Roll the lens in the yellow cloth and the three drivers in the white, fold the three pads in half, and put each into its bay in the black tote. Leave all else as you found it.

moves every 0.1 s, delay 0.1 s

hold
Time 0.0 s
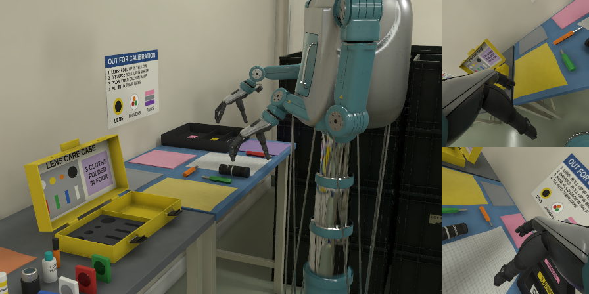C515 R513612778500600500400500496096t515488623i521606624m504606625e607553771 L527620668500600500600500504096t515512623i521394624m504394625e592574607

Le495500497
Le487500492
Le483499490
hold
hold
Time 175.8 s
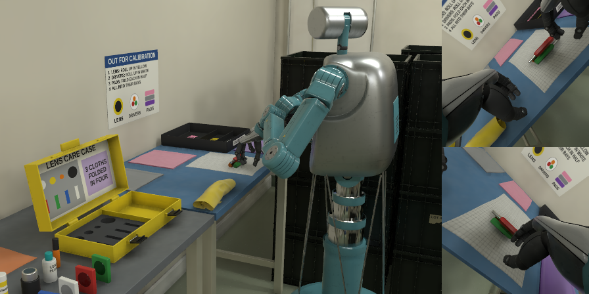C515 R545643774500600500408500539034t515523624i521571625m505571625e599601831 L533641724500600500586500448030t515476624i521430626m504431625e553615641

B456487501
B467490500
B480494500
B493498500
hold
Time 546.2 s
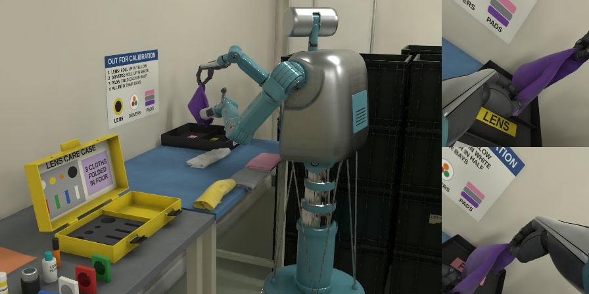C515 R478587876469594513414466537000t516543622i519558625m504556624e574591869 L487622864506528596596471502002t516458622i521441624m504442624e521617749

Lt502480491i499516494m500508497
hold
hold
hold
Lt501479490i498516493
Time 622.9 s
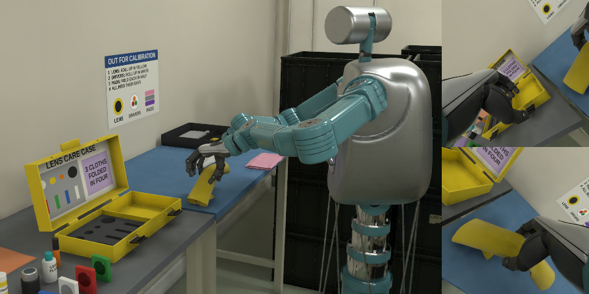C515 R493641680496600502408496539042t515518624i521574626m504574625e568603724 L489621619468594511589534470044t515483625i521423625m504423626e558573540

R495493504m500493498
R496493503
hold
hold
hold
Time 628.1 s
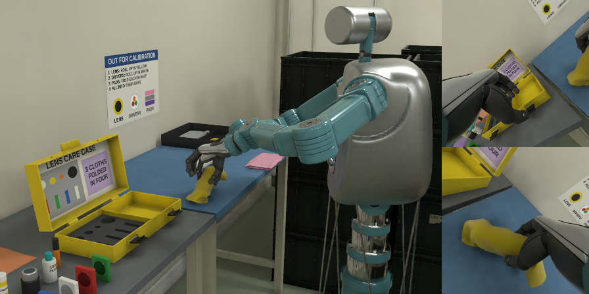C515 R492648685495600502408494539031t513524624i521572625m504568624e570604726 L489621619468594511589534470044t515483625i521423625m504423626e558573540

R500508500500500501500
R500508501
R500506501t503516496
R500504500i499487497m501496499
R500502500i499487497
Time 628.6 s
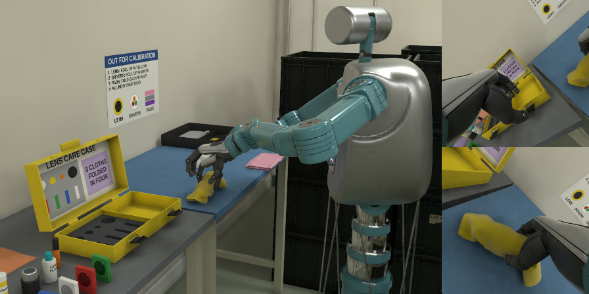C515 R492653685494600502408494539028t514526623i521570625m504567624e571606726 L489621619468594511589534470044t515483625i521423625m504423626e558573540

hold
hold
Rt502515497
Rt502514497
hold
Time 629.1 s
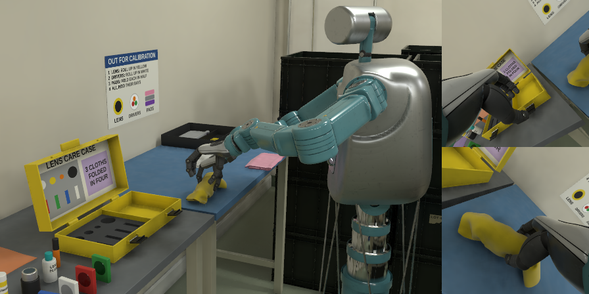C515 R492653685494600502408494539027t514526623i521570625m504567624e571606726 L489621619468594511589534470044t515483625i521423625m504423626e558573540

hold
Rt502513497i500489497
Rt502512498i500490498
R500500500t502510498m500498499
Ri499492499m500498500
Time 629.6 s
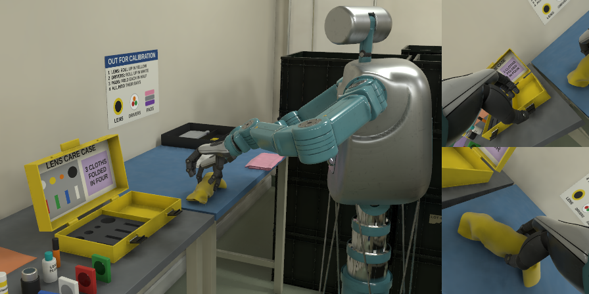C515 R492653686494600502408494539028t514526624i522569625m505567624e571606726 L489621619468594511589534470044t515483625i521423625m504423626e558573540

Rt501507499i499494499m499500500
R501500499t501500500i499499499m500503500
Rt501497501i500502500m500505501
R500500500t501497501
Rt500498500
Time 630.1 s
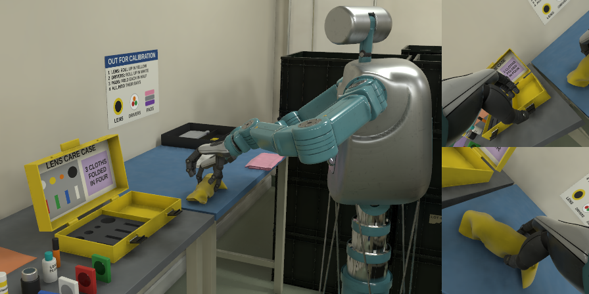C515 R492654685494600502408494539034t515522624i521572625m504571625e571606726 L489621619468594511589534470044t515483625i521423625m504423626e558573540

Rt500497500i500502500m500503500
R500500500i500502500
Rm500502499
Rm500501499
Rt501499499i500502499m500503499
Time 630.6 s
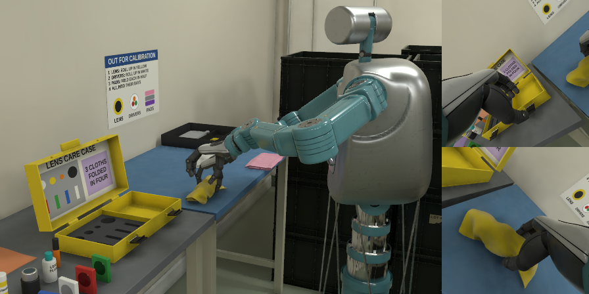C515 R492654685494600502408494539043t515517625i521575626m504575625e571606726 L489621619468594511589534470044t515483625i521423625m504423626e558573540

Ri500503499
Rt501497500i500504500m500503500
Rt500497500
Rt500496500i500503500m500503500
R500501500i500503500m500504500
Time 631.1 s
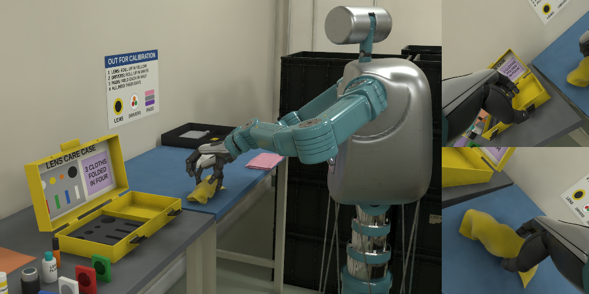C515 R492654685494600502408494539050t515514624i521580625m504579625e571606726 L489621619468594511589534470044t515483625i521423625m504423626e558573540

Rm500503500
hold
Rt500497500i500502500m500503500
Ri500503500
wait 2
Rt500497500i500502500m500502500
Rt500497500i500503500m500503500
hold
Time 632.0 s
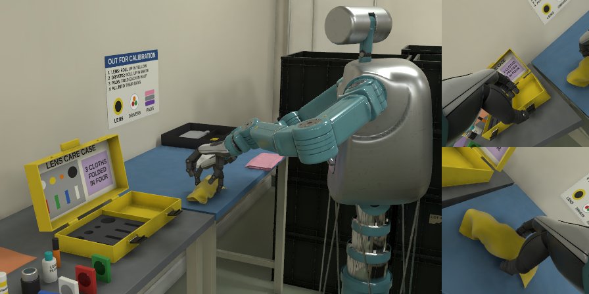C515 R492654685494600502408494539061t515509624i521585625m504585625e571606725 L489621619468594511589534470044t515483625i521423625m504423626e558573540

hold
Rt500497500i500502500m500502500
R500499500t500496500i500503500m500503500
R500497500t500497500i500502500
R500495501t500495500i500505500m500505500
R500494501t500498500i500502500m500502500
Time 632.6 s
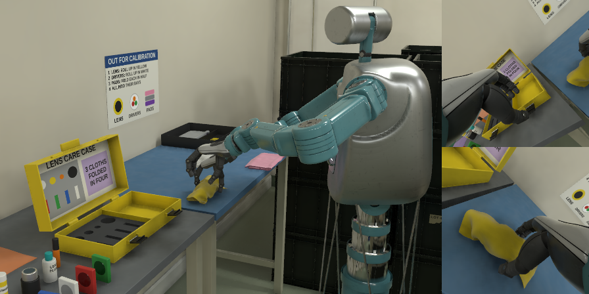C515 R492653685494600502408494539071t515504624i522590625m504590625e571606726 L489621619468594511589534470044t515483625i521423625m504423626e558573540

R500493501t500495500i500505500m500505500
R501492501t500498500i500502500m500502500
R501491502500500501500t500497500i500503500m500503500
R501490503499500501500t500498500m500502500
R502489505498500501500e500497511
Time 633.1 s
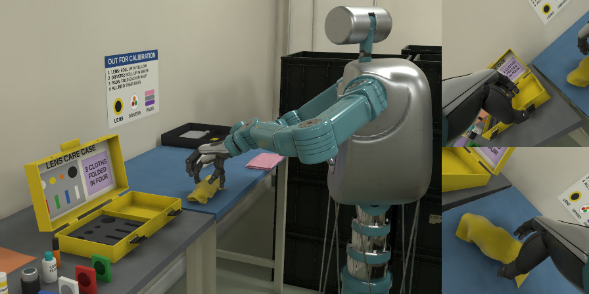C515 R492649686493600502408493539081t515499624i522595625m504595625e571606727 L489621619468594511589534470044t515483625i521423625m504423626e558573540

R502488506497500502500t500498500i499501500m500502500
R502487507496499502500t500499500
R503487508495499502500i500501500
R503487508495500502500
R503487508496500502500
